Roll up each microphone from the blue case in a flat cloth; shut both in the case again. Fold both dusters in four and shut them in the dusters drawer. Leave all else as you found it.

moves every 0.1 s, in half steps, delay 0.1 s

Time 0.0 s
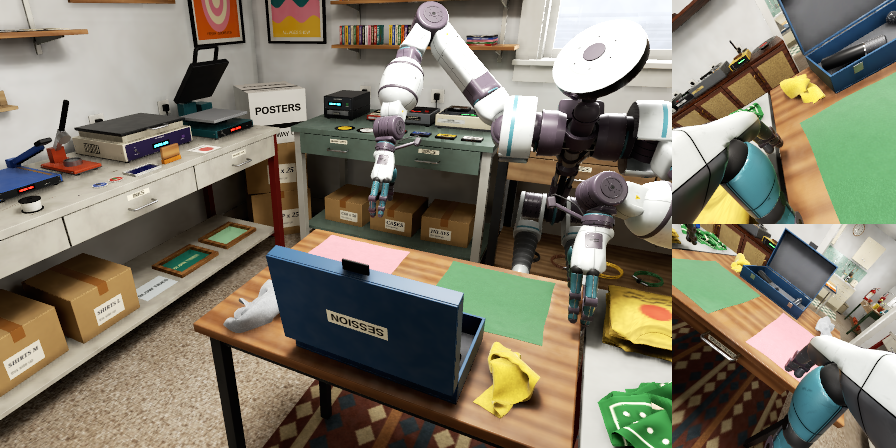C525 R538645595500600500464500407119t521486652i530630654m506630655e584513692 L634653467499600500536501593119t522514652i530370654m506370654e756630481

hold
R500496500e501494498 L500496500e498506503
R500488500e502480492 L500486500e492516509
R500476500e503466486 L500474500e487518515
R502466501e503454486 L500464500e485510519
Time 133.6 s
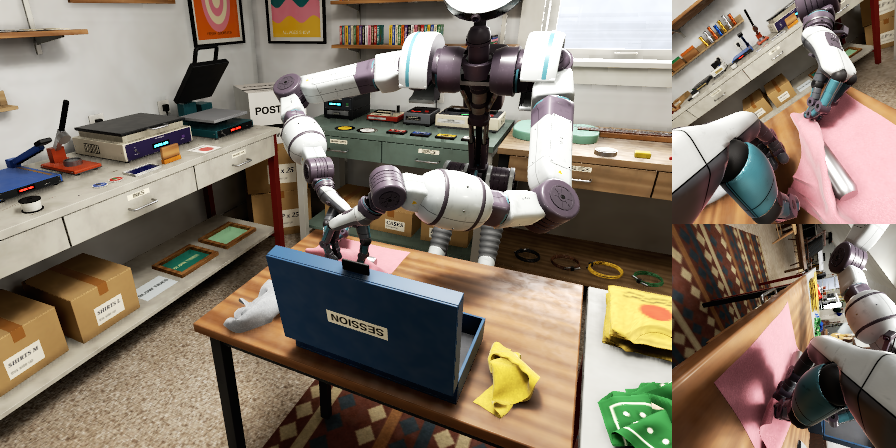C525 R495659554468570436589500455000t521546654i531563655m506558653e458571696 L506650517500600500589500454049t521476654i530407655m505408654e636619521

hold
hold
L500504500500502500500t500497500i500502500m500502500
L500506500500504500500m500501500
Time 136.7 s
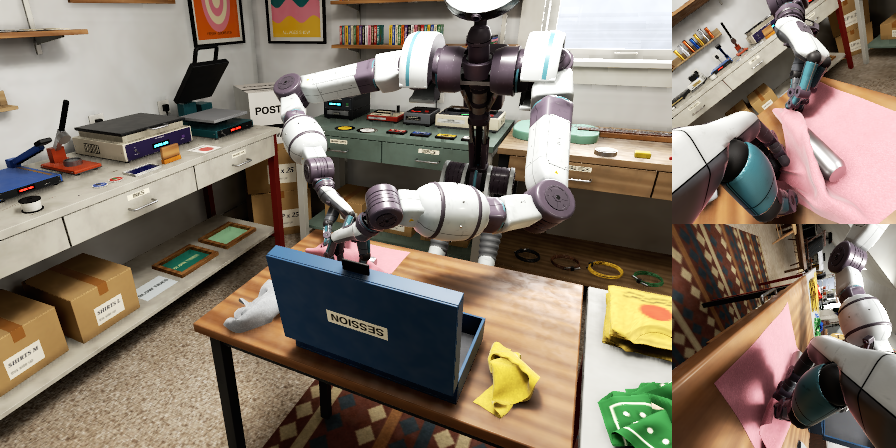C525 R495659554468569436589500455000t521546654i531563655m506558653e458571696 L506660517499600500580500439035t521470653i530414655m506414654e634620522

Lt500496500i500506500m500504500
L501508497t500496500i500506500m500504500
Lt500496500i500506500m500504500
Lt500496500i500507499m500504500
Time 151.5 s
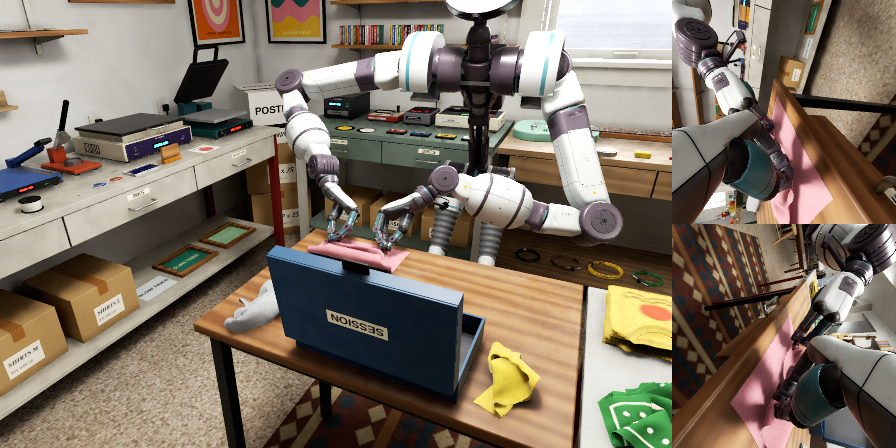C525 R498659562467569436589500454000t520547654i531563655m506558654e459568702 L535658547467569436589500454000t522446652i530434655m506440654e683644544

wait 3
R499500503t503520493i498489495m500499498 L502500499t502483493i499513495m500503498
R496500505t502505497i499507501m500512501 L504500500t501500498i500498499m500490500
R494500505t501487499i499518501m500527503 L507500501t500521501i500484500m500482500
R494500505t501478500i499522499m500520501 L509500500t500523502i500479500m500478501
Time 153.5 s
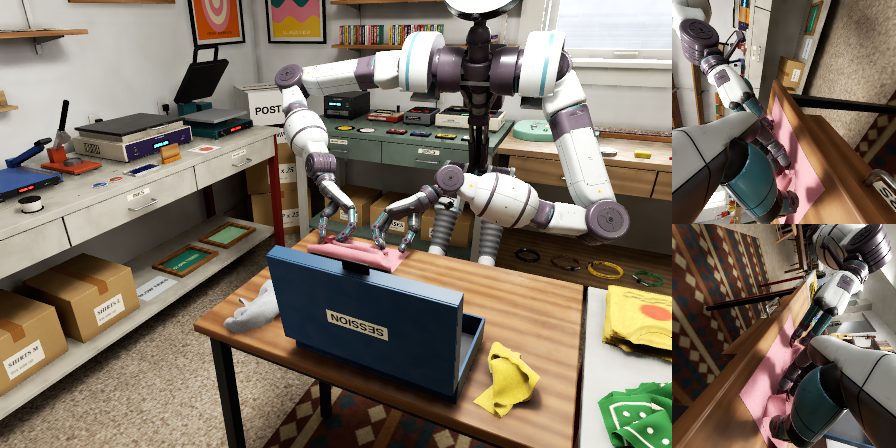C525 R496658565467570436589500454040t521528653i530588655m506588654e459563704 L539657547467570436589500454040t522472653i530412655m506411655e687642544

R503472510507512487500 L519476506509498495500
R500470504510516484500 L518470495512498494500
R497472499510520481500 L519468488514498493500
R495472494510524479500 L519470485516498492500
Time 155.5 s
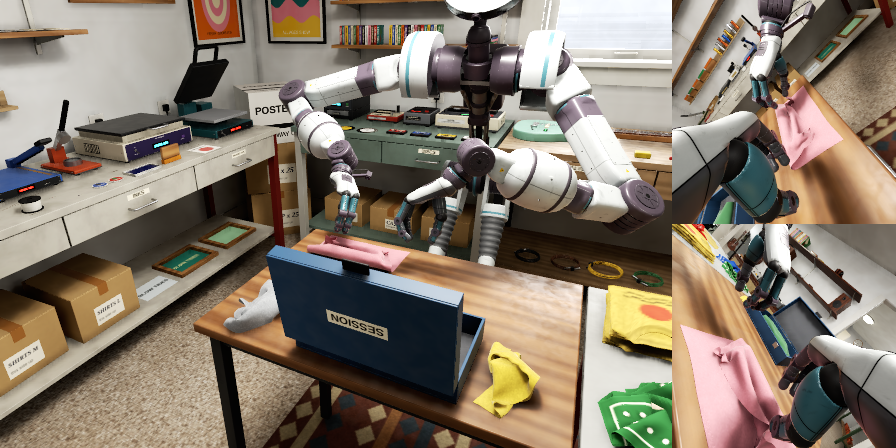C525 R503647557476588458518462409040t521528653i530588655m506588654e462579703 L555639522489596476593501463040t522472653i530412655m506411655e691621522

R518504482491530487500 L509494452513496495500
R518504482491530487500 L510494450513496495500
R518504482491528487500 L510494450514496493500
R518506482491528487500e536582483 L510492450514496493500
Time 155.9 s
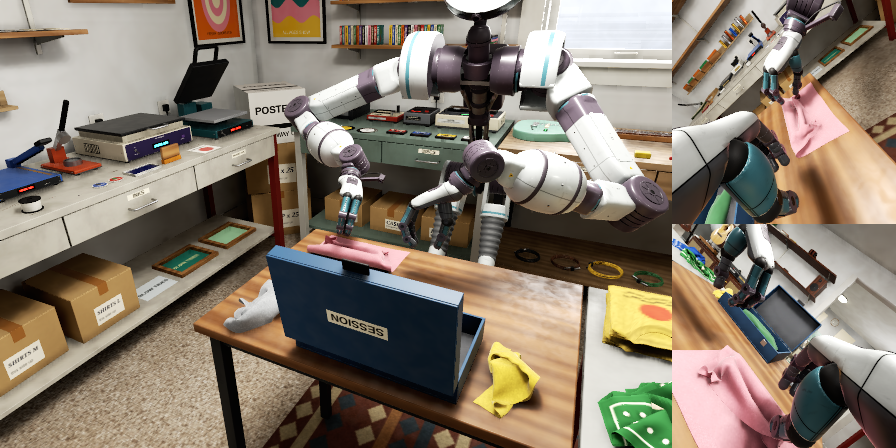C525 R506648553477588458495455411040t521528653i530588655m506588654e468595702 L557637512493599485594502466040t522472653i530412655m506411655e691618520

R515506481491528487500e540584482 L508494451512496494500
R517506480491528487500e545584479 L508494451513494495500
R516504483492526488500e546578481 L508494455512496496500
R515502485493524490500e542566481 L508494462509496495500
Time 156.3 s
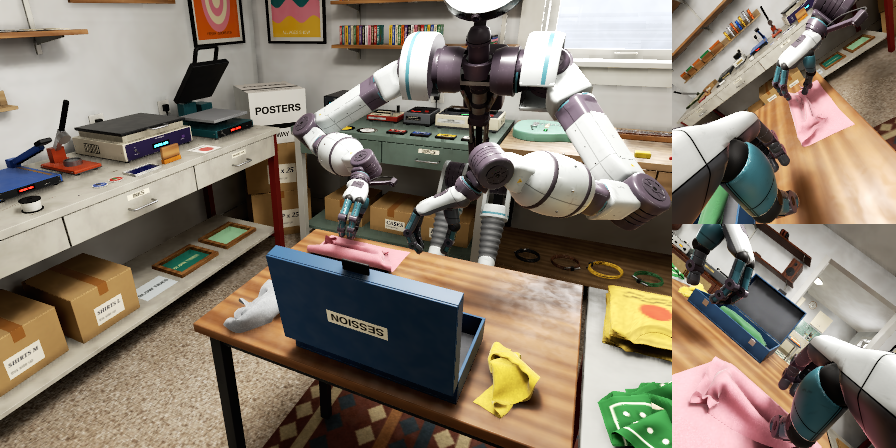C525 R510649549478587457473452417040t521528653i530588655m506588654e475611698 L559636503498600495595501469040t522472653i530412655m506411655e689615517

R512504492495516494500e531550486 L507498474507498496500
R506500495495510496500e520532492 L504496482505498497500
R503502496e512516496
Re505504497
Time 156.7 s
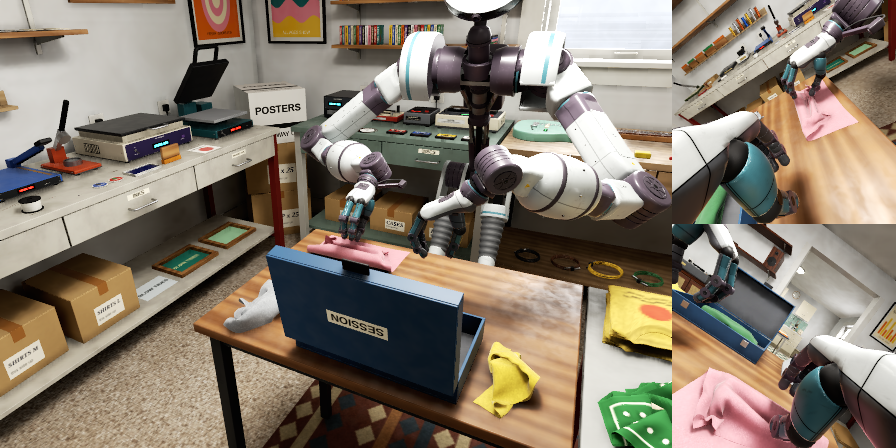C525 R512649547477587456461450423040t521528653i530588655m506588654e482621696 L560635497500600501596500470040t522472653i530412655m506411655e688614516

R500500500
L500502500
hold
hold
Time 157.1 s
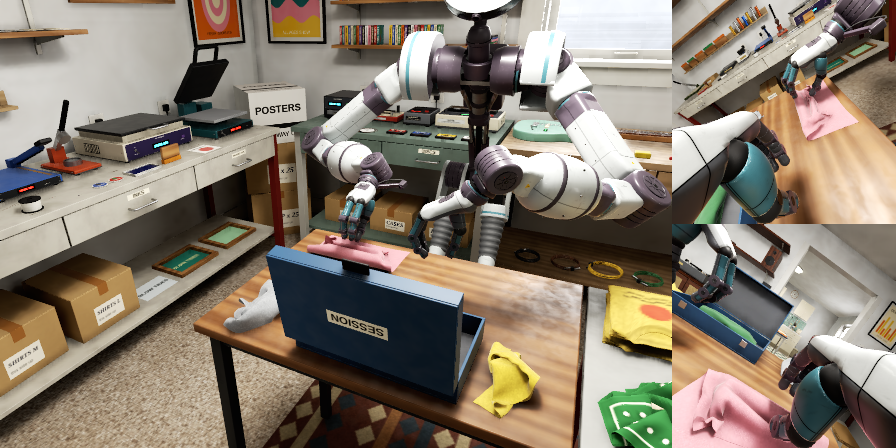C525 R512649547477587456460450423040t521528653i530588655m506588654e482621696 L560635497500600501596500471040t522472653i530412655m506411655e688613516

Ri500501500
Rt519509501i501512501m500506502
Rt549530492i503543496m500528505
Rt562554473i506572478m500569494
Rt543570453i506567468m501585474
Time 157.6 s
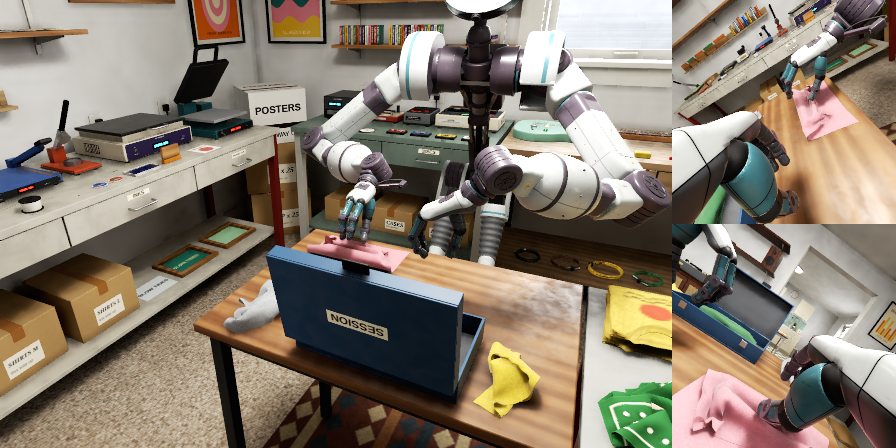C525 R512649547477587456460450423048t559546650i532620654m505609659e482621695 L560635497500600501596500471040t522472653i530412655m506411655e688613516

Rt501572446i504536477m501564468
Rt484548462i502513489m501529478
Rt486522482i501507492m500510490
Rt493506496
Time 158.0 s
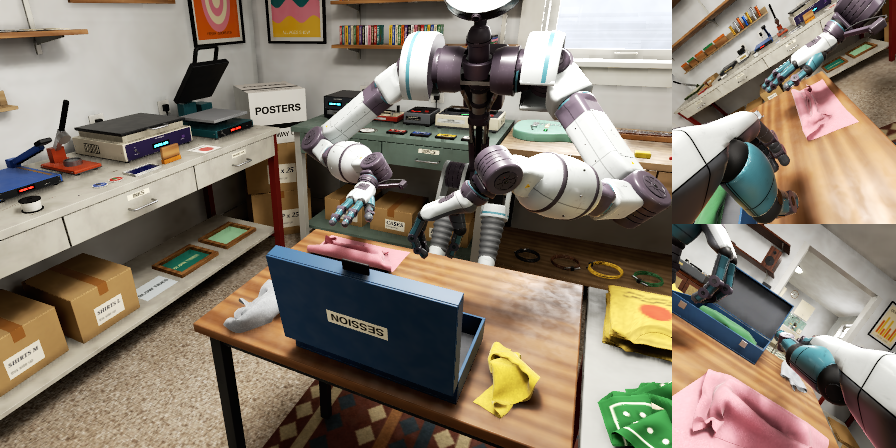C525 R512649547477587456460450423034t577625592i537673625m506687629e482621695 L560635497500600501596500471040t522472653i530412655m506411655e688613516

Rt514489506m500499501
Rt517490502m500497503
Rt517492497i500503496
Rt517492494
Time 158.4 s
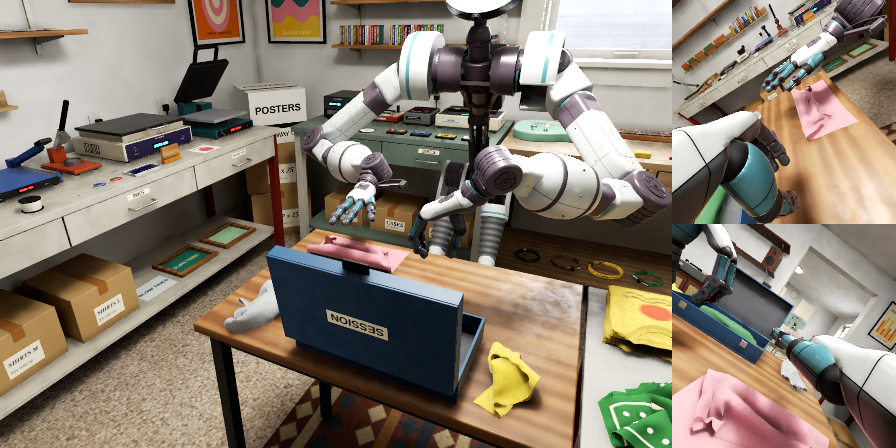C525 R512649547477587456460450423041t589619593i537673625m506687629e482621695 L560635497500600501596500471040t522472653i530412655m506411655e688613516

Rt516491495
Rt515490496i500503496
Rt515488496
Rt514487496
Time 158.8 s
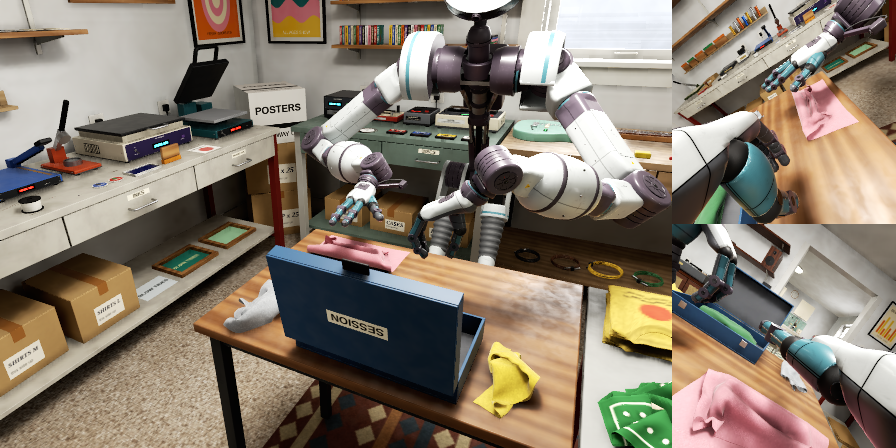C525 R512649547477587456460450423051t608608587i537673625m506686629e482621695 L560635497500600501596500471040t522472653i530412655m506411655e688613516

Rt514486496i501503496
Rt514485495
Rt513484496
Rt512484495i500503496
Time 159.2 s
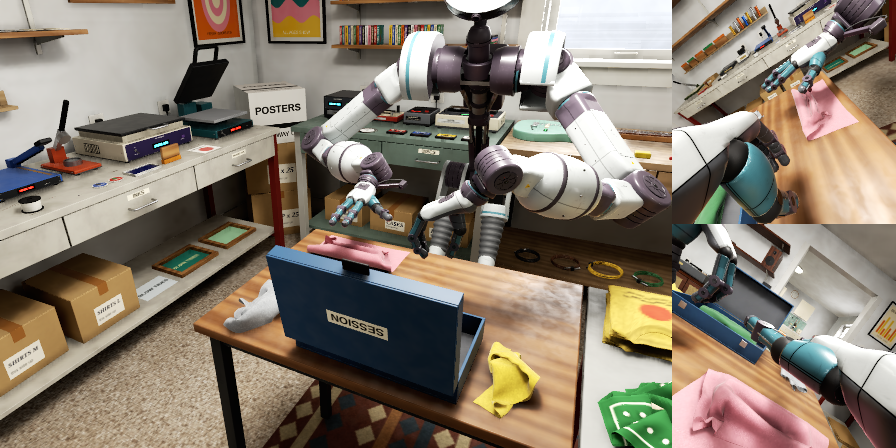C525 R512649547477587456460450423068t627591581i537672626m506686629e482621696 L560635497500600501596500471040t522472653i530412655m506411655e688613516

Rt512483494
Rt511483493
R500502500t510483492i500503496
R501508502t509483491
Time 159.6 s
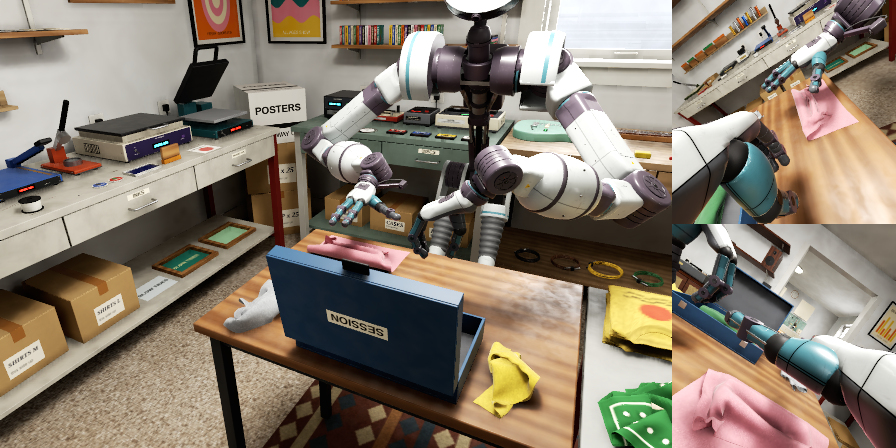C525 R512649547477587456460450423089t642569574i537672626m506686629e482621696 L560635497500600501596500471040t522472653i530412655m506411655e688613516

R503518505502502499500t508483491
R505530509504502498500t506483491i501503496
R508540512504500498500t505483492
R507550514504500498500t504481491
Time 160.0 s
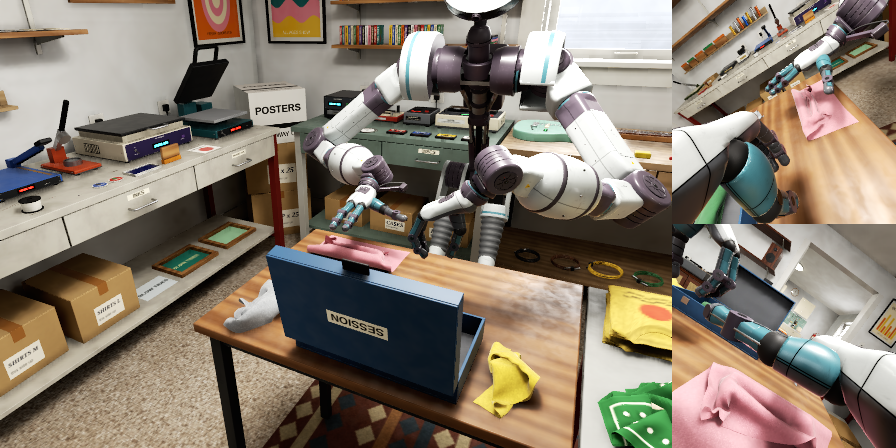C525 R513653548478587457459452423110t651548562i537672627m506686629e484622696 L560635497500600501596500471040t522472653i530412655m506411655e688613516

R508552516504500498500t504481491i500503496e509506513
R508554516505500497500t503481491e508504512
R508550516t501481490e510504511
R509546513504500498500t500482491i500503496
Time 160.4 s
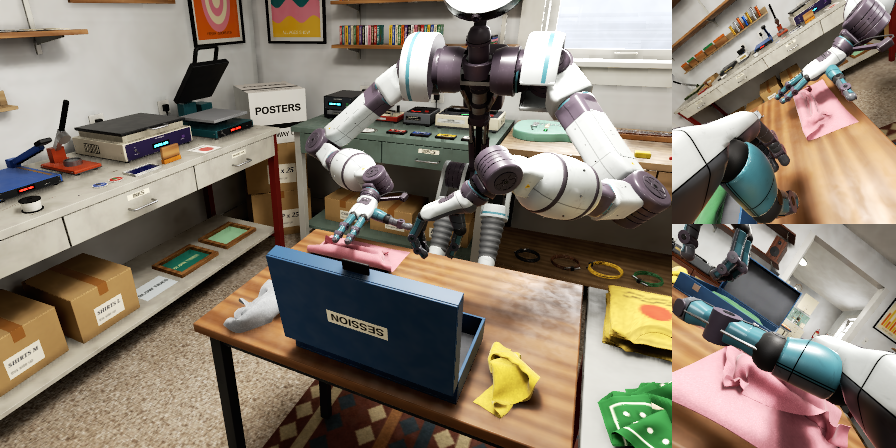C525 R514664551479589460459454421119t656524551i537671627m506686629e486624699 L560635497500600501596500471040t522472653i530412655m506411655e688613516

R508538512504500498500t499483491
R504526507t498486493
R502512504i501503496
hold
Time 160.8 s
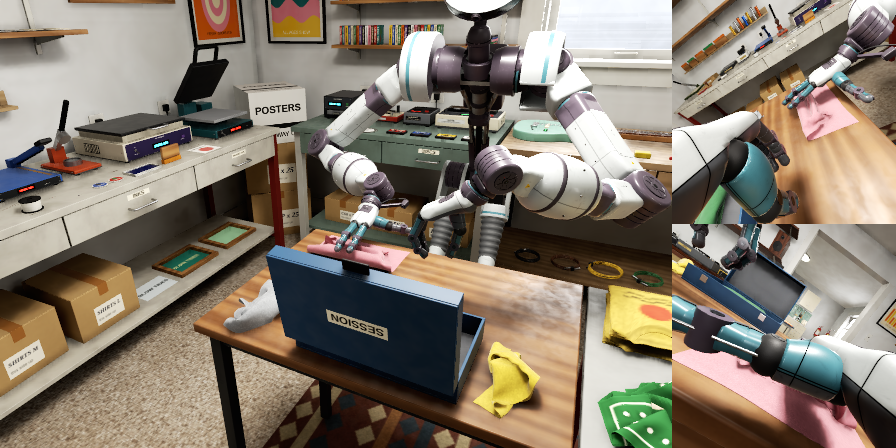C525 R516670553480590461458456420119t655504540i536671627m506686629e488625701 L560635497500600501596500471040t522472653i530412655m506411655e688613516

Rt500499498
Rt500500497i500503496
Rt500499499
Rt500499501
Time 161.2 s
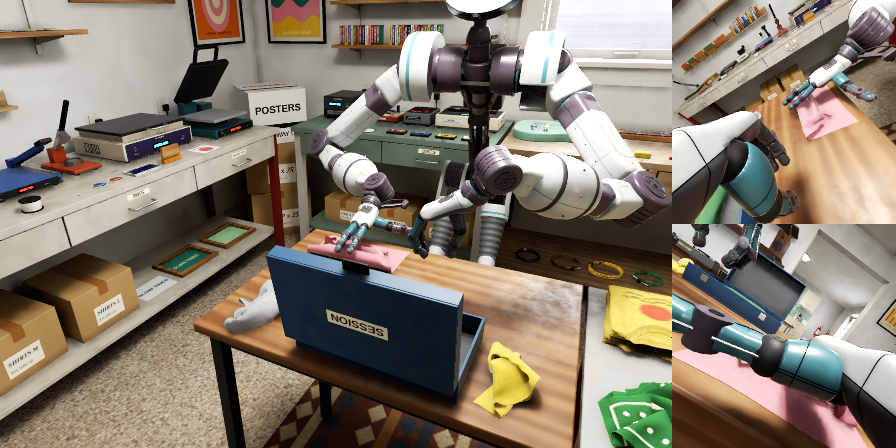C525 R516671554480590461458456420119t654502537i537670628m506686629e488625701 L560635497500600501596500471040t522472653i530412655m506411655e688613516

R500502500i500503496
hold
R500504500
R500506500i501503496
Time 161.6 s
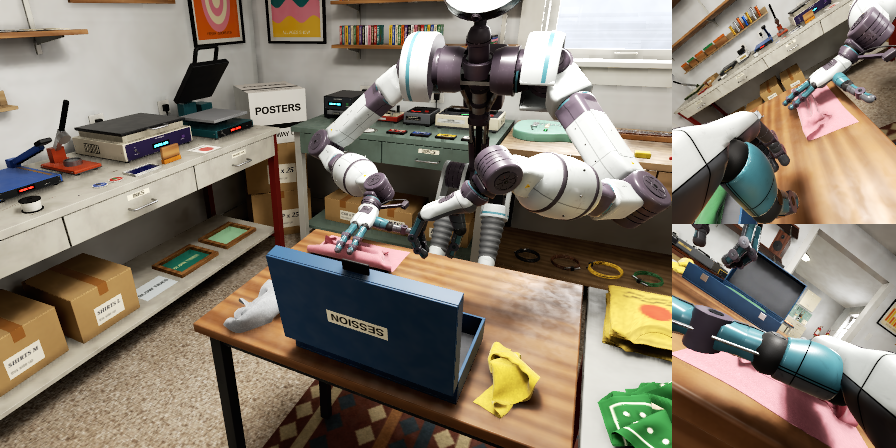C525 R516671553480590461458456420119t654502540i536670628m506686629e489625701 L560635497500600501596500471040t522472653i530412655m506411655e688613516

R500508500
R500510500
R500510500
R500510500i500504496
